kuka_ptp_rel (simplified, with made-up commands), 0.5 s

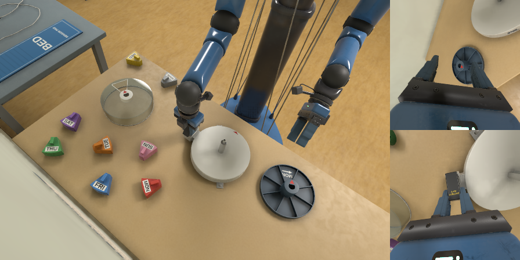R joints 4 12 80 1 -96 15, 487 -239 869, -9 3 -100, 33 94 0, 26. L joints -14 -20 118 0 -45 105, 475 116 990, 77 -20 -60, -63 -11 -77, 76. Torso joints 806. Base. Camera 966 -111 1677, -51 -11 -85, -32 95 7

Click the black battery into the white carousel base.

R: PTP_REL {A1 -1.04, A2 -5.19, A3 11.39, A4 -1.65, A5 0.70, A6 0.91}
R: GRIP(0.3)
L: PTP_REL {A1 0.05, A2 9.81, A3 -4.54, A4 -2.77, A5 -21.47, A6 -15.41}
